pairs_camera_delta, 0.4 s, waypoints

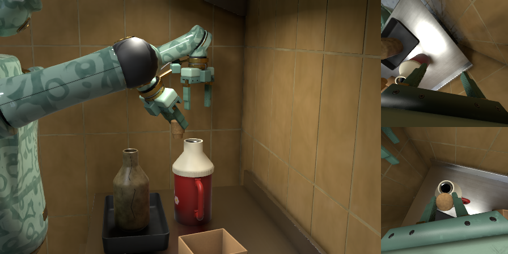R -34 -12 1158, 49 65 58, 66 16 -74, 37. L 23 -74 1364, 0 98 21, 72 -14 68, 83. Base. Camera 534, 1 -98 -21

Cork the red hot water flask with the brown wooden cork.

R: position x=+31 y=-3 z=+23 grip=-8 | L: position x=+0 y=+0 z=+0 rotation rx=+0.2 ry=+0.0 rz=-0.1 | base forward=+0 left=+0 turn_left=+0.0
